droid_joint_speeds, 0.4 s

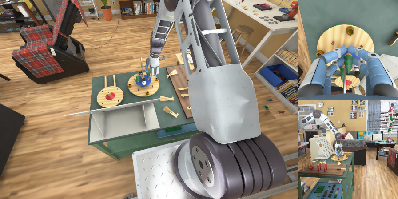R joints 2 56 87 13 41 153, 850 21 99, -5 15 -99, -97 -26 1, 1, tips 18 -11 144, 18 7 143, -18 16 146, -18 -16 146. Torso joints 504. Base. Camera 230 174 703, 55 -13 -82, -22 -98 0

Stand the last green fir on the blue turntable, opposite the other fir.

[0.00, 0.04, -0.03, 0.00, 0.01, 0.00, 0.99, 0.000, 0.000, 0.000, 0.000, 0.000, 0.000, 0.000, 0.000, 0.000, 0.000, 0.000, 0.000, 0.000, 0.000, 0.000, 0.000]
